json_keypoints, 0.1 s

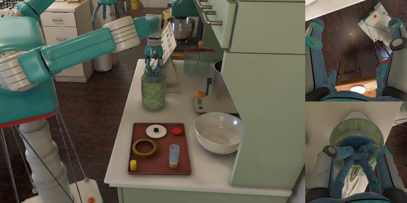R 551 -115 1043, 0 0 -100, -42 91 0, 17, tips 0 -15 122, 15 0 122, 0 15 122, -15 0 122. L 421 91 1231, 0 0 -100, 0 -100 0, 126, tips 0 73 123, 73 0 123, 0 -73 123, -73 0 123. Base. Camera 116 -1025 1530, 36 76 -54, 91 -42 0
{"right": {"points": [551.6, -114.4, 1162.5, 559.2, -131.6, 1042.6, 543.7, -97.8, 1042.5], "thumb": [0.0, -15.2, 122.1], "index": [15.4, 0.0, 122.4], "middle": [0.0, 15.3, 122.4], "ring": [-15.1, 0.0, 122.3]}, "left": {"points": [420.9, 90.7, 1350.7, 420.6, 17.6, 1230.7, 420.5, 163.7, 1230.7], "thumb": [0.0, 72.7, 123.1], "index": [72.8, 0.0, 123.1], "middle": [0.0, -72.8, 123.1], "ring": [-72.8, 0.0, 123.1]}, "base": [0.0, 0.0, 0.000]}

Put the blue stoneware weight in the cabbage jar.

{"right": {"points": [551.2, -113.5, 1163.0, 555.8, -123.9, 1043.1, 546.5, -103.8, 1043.0], "thumb": [0.0, -3.2, 116.1], "index": [-2.6, -1.0, 112.4], "middle": [0.0, -2.7, 112.4], "ring": [2.9, -1.0, 112.4]}, "left": {"points": [420.3, 90.6, 1350.8, 420.2, 17.6, 1230.8, 420.1, 163.7, 1230.8]}, "base": [-0.3, 0.0, 0.000]}
